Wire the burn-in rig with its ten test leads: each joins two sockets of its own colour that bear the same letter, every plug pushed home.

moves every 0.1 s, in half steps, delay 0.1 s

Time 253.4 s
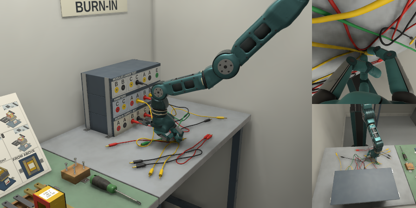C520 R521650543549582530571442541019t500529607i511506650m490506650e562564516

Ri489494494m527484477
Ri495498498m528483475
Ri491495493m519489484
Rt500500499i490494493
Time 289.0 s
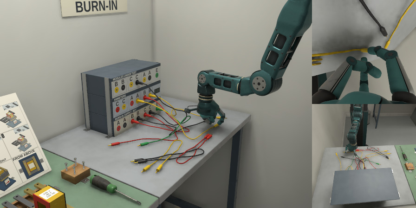C520 R567647580540581543555442560029t500530606i517510653m483510653e598580518

R499510498
R499504498
hold
hold
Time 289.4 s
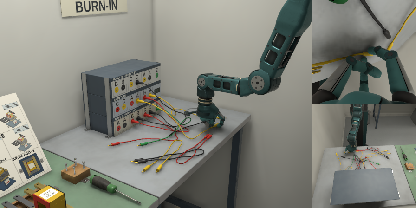C520 R567650580540581542556442559029t500530606i517510653m483510653e597580518

hold
Ri481489491m519489491
Ri478487486m522487486
Ri479488485m521488485
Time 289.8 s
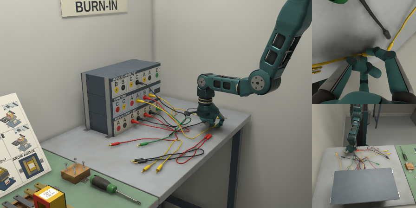C520 R567650580540581542556442559020t500530606i511506650m489506650e597580518

Ri479488484m521488484
hold
hold
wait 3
R499468494509486491500
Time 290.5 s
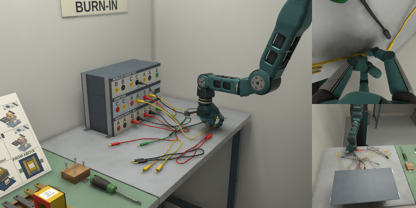C520 R567650580540581542556442559019t500530606i511506650m490506650e597580518

R497436490521470483500
R495426489522460482500
R494432487519456484500
R490438489517454485500
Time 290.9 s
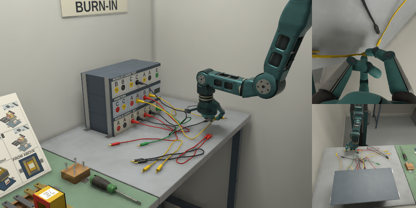C520 R567639579538572558538431561019t500530606i511506650m490506650e601582512

R487444493516454487500
R485448496513452489500
R482450496510452488500
R476452496508452489500
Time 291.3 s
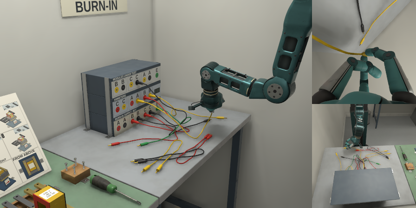C520 R563626578519562576509421561019t500530606i511506650m490506650e607583505

R472454498508450489500
R465458502508450489500
R459460507508452489500
R451462509507452487500
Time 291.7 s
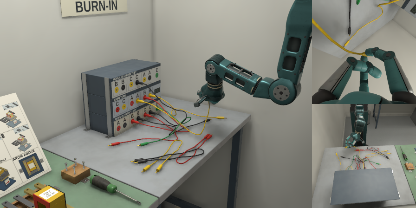C520 R557616577493556582481418554019t500530606i511506650m490506650e610583502

R445466510507452487500
R437468514509452487500
R432470516509456487500
R427476514506462486500
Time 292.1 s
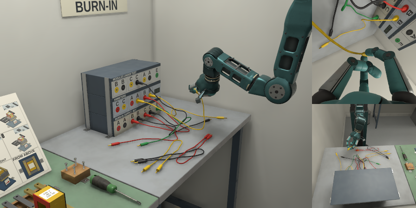C520 R544608580469553579456419538019t500529606i511506650m490506650e606583505

R427480514504468482500
R425482515504474480500
R423482516501480479500
R425484520496486479500
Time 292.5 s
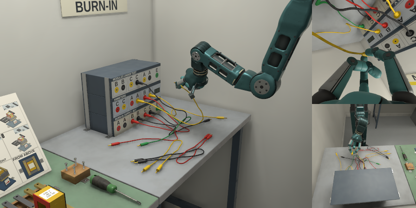C520 R527603583457555571438424521019t500530606i511506650m490506650e594580512

R425488524495492480500
R425490529490500480500
R425490533487504478500
R429492533487506479500
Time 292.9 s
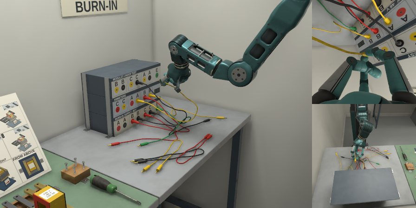C520 R511601588462565566426436520019t500530606i511506650m490506650e575571522

R438498533489506483500
R462500522493504490500
R488500508
hold
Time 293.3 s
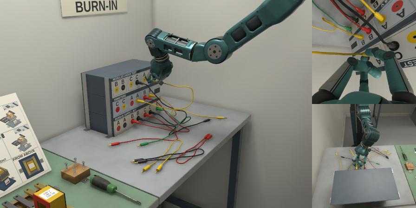C520 R498600594473574562419447527019t500530606i511506650m490506650e557553531

hold
hold
hold
R498502501
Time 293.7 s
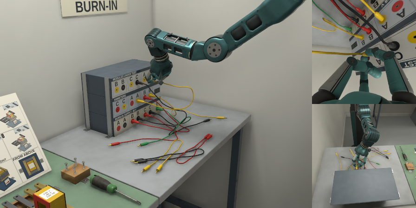C520 R498600594473574562419447527019t500530606i511506650m490506650e557553532

hold
R500500500
hold
hold
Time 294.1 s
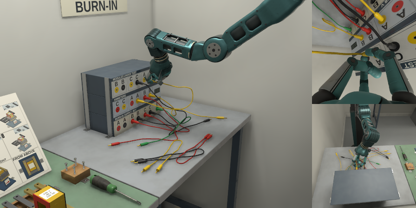C520 R498600595473574562419448527019t500529606i511506650m490506650e557553532

hold
R496500502496500497500
R493500504496502496500
hold
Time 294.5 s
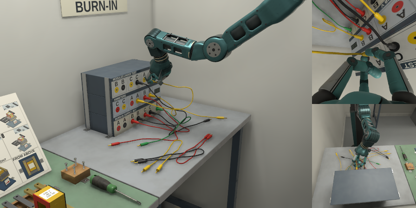C520 R498600595473575561419448528019t500530606i511506650m490506650e556552532

R498498501499500498500
R498500501
hold
R498500501
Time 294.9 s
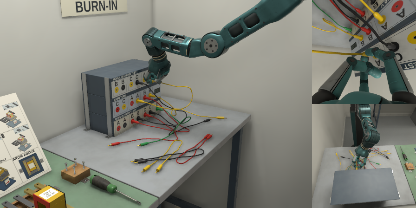C520 R497600595475576560418450529019t500530606i511506650m490506650e554549533

R496498502
R496498502
R496500502
hold
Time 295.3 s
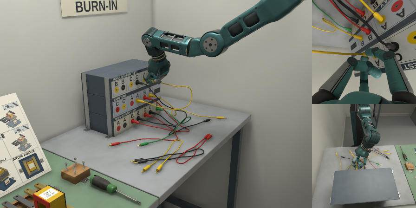C520 R497600595475576560418450529019t500530606i511506650m490506650e554548533

hold
R496500504
hold
hold
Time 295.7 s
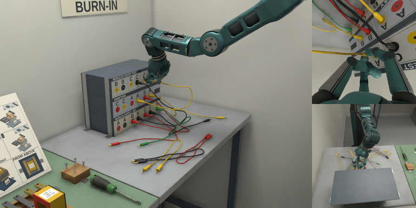C520 R497600595476576560418450529019t500530606i511506650m490506650e554548534

R494500505
hold
hold
R498500501
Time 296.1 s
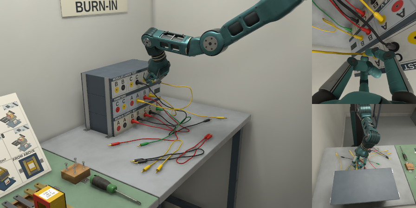C520 R497600595476576560418451529019t500529606i511506650m490506650e553548534

R501500497
R502500495
R500498496499502498500
hold
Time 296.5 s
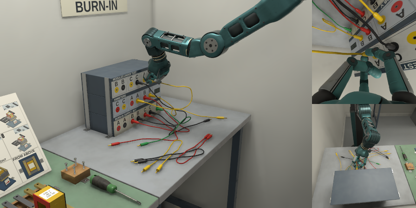C520 R496600595475576560418450529019t500530606i511506650m490506650e554549533

R501498497
R500500500
R496502502
R496500504
